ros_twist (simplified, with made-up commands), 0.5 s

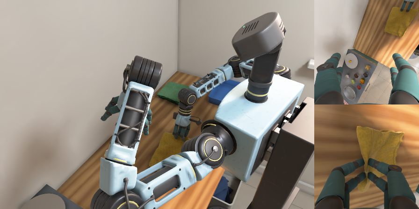R 367 -29 92, -8 28 -96, -27 92 29, 2, tips 18 -10 128, 19 8 127, -19 8 128, -19 -8 128. L 298 313 491, 42 3 -91, -75 -56 -37, 112, tips 19 66 131, 19 -66 131, -19 -66 131, -19 67 131. Base. Camera -160 620 987, 56 -53 -63, -71 -70 -4

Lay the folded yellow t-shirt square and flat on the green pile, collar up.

right_twist: {linear: {x: -0.005, y: 0.019, z: 0.040}, angular: {x: -0.08, y: -0.02, z: 0.00}}
right_gripper: {position: 0.000}
right_thumb: {thumb_x: 0.000, thumb_y: 0.000, thumb_z: 0.000}
right_index: {index_x: 0.000, index_y: 0.000, index_z: 0.000}
right_middle: {middle_x: 0.000, middle_y: 0.000, middle_z: 0.000}
right_ring: {ring_x: 0.000, ring_y: 0.000, ring_z: 0.000}
left_twist: {linear: {x: 0.000, y: 0.000, z: 0.000}, angular: {x: 0.00, y: 0.00, z: 0.00}}
left_gripper: {position: 0.112}
left_thumb: {thumb_x: 0.000, thumb_y: 0.000, thumb_z: 0.000}
left_index: {index_x: 0.000, index_y: 0.000, index_z: 0.000}
left_middle: {middle_x: 0.000, middle_y: 0.000, middle_z: 0.000}
left_ring: {ring_x: 0.000, ring_y: 0.000, ring_z: 0.000}
cmd_vel: {linear: {x: 0.000, y: 0.000}, angular: {z: 0.000}}
